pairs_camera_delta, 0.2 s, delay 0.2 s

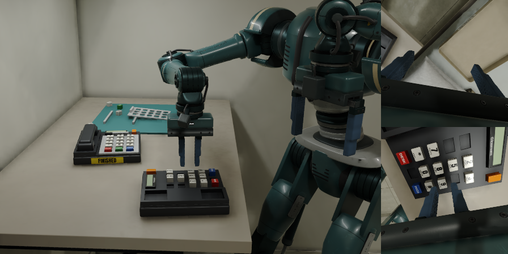R -2 86 1106, -1 95 31, -100 2 -7, 26. L 232 19 771, -1 95 32, 53 27 -80, 110. Base. Camera 497, 1 -95 -32

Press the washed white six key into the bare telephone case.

R: position x=-44 y=-32 z=+89 rotation rx=+0.2 ry=-6.9 rz=-2.2 grip=+8 | L: position x=+0 y=+0 z=+0 | base forward=+0 left=+0 turn_left=+0.0
